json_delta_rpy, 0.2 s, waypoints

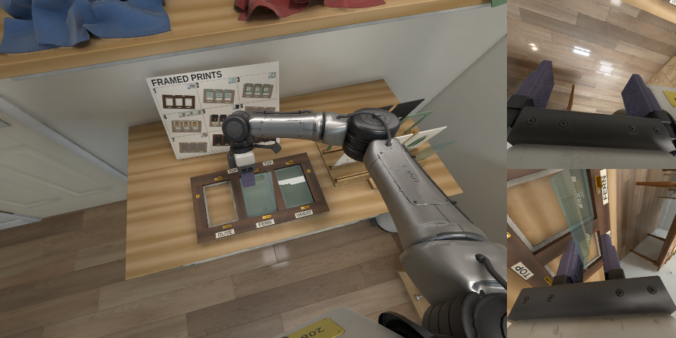R 429 -79 943, -64 7 -77, -76 8 64, 26. L 220 380 1282, 0 0 -100, 0 -100 0, 94. Base. Head -20 66. Camera 216 -20 1521, 38 -14 -91, -34 -94 0

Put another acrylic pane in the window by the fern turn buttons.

{"right": {"position": {"x": 0.5, "y": -0.2, "z": -0.9}}}
